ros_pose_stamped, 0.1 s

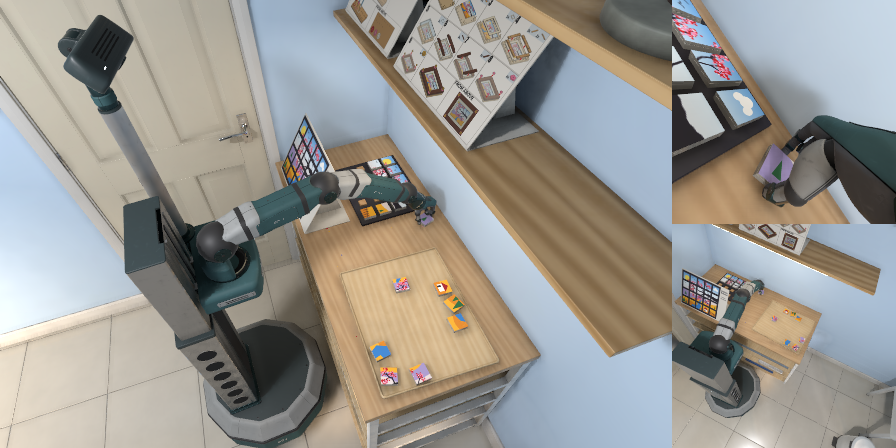R 814 100 16, 2 -8 -100, 97 22 0, 29, tips 14 16 125, 15 78 126, 7 44 67. Base. Camera 178 -784 1227, 19 62 -76, 93 -35 -6
pose: {position: {x: 0.8144, y: 0.1001, z: 0.0163}, orientation: {x: 0.623, y: 0.781, z: -0.024, w: 0.033}}
gripper: {position: 0.0292}
thumb: {thumb_x: 0.0135, thumb_y: 0.0164, thumb_z: 0.1246}
index: {index_x: 0.0153, index_y: 0.0775, index_z: 0.1257}
middle: {middle_x: 0.0066, middle_y: 0.0437, middle_z: 0.0668}
base: {forward: 0.0000, left: 0.0000, turn_left: 0.000}

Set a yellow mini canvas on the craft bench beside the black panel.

pose: {position: {x: 0.8144, y: 0.0989, z: 0.0153}, orientation: {x: 0.728, y: 0.682, z: 0.052, w: -0.041}}
gripper: {position: 0.0143}
thumb: {thumb_x: 0.0144, thumb_y: 0.0219, thumb_z: 0.1243}
index: {index_x: 0.0157, index_y: 0.0720, index_z: 0.1253}
middle: {middle_x: 0.0066, middle_y: 0.0437, middle_z: 0.0667}
base: {forward: 0.0001, left: 0.0000, turn_left: 0.000}
